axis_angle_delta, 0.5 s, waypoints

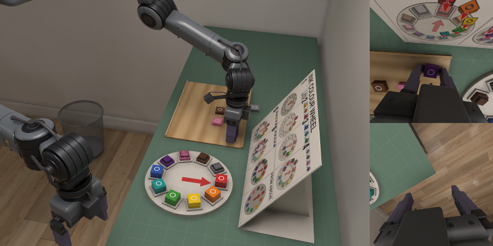R 349 -259 957, 0 0 -100, 0 -100 0, 94. L 401 355 824, 0 0 -100, 22 -97 0, 46. Base. Camera 790 -589 1641, -41 68 -61, 85 53 2

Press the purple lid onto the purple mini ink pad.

right position: 0.0 0.0 0.0
left position: -0.1 -0.1 -0.3; rotation: -0.03 -0.98 -0.20 0.1; gripper: 2.0
base: 0.0 0.0 0.0
